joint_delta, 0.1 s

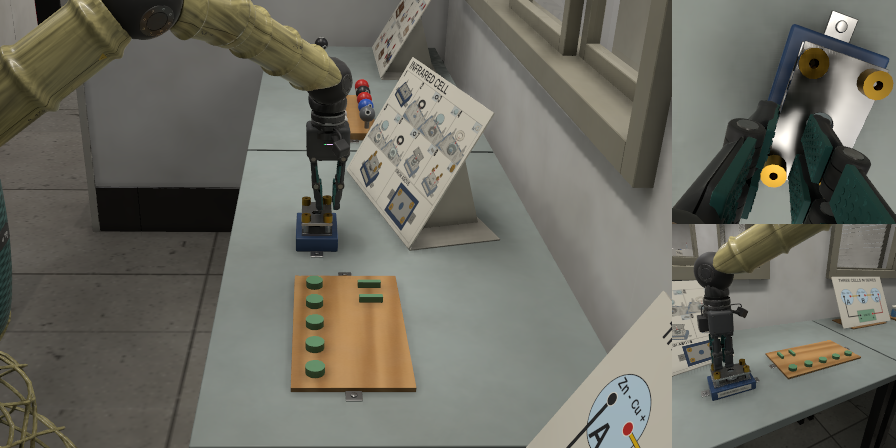R joints 130 -7 44 81 -34 -60 -36, 754 205 83, 1 1 -100, -100 0 -1, 20. Torso joints 468. Camera 681 -1275 728, 6 90 -43, 100 -5 2

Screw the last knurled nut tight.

R494490502483504493499500
